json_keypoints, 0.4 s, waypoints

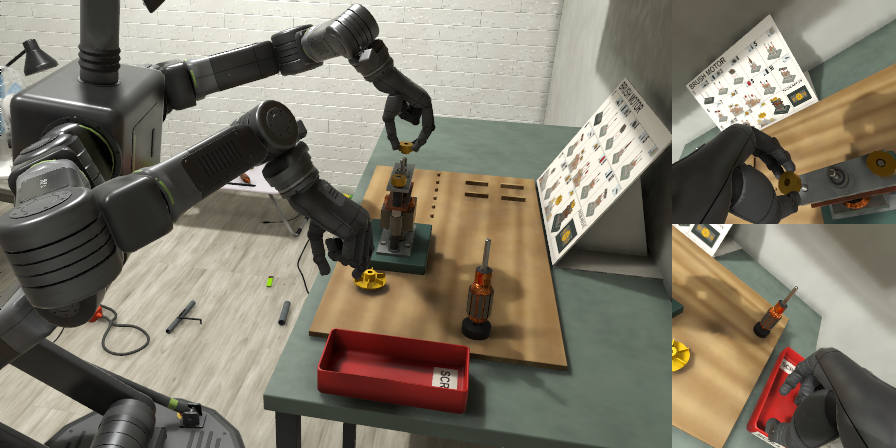R 457 -279 135, 0 0 -100, 98 -19 0, 17, tips 15 24 124, 15 69 125, 7 43 74, -10 40 66, -21 39 60. L 573 59 206, 0 0 -100, -100 -7 0, 19, tips 15 -28 124, 24 -62 125, 6 -63 126, -10 -42 56, -22 -42 51. Base. Camera 452 -1085 601, 0 90 -44, 100 1 2
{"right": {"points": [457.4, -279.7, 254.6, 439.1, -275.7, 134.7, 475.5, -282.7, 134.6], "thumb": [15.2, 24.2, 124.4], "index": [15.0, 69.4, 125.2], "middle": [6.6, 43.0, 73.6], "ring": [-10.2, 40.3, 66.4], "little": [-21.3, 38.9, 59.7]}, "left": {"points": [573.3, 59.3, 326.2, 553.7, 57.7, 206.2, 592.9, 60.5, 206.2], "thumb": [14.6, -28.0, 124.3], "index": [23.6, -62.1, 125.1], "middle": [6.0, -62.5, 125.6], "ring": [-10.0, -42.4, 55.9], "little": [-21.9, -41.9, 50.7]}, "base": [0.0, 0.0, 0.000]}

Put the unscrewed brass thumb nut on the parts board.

{"right": {"points": [456.9, -278.9, 255.0, 438.8, -275.2, 135.0, 474.9, -282.1, 135.0], "thumb": [15.2, 23.9, 124.5], "index": [15.4, 69.2, 125.7], "middle": [6.5, 43.2, 73.8], "ring": [-10.3, 40.6, 65.5], "little": [-20.9, 38.8, 59.7]}, "left": {"points": [573.8, 125.1, 318.2, 562.0, 125.2, 198.2, 586.0, 124.6, 198.3], "thumb": [15.1, -40.5, 121.3], "index": [22.6, -57.6, 124.1], "middle": [6.0, -55.0, 122.6], "ring": [-10.0, -43.0, 55.8], "little": [-21.6, -41.9, 50.7]}, "base": [0.1, 0.1, 0.000]}
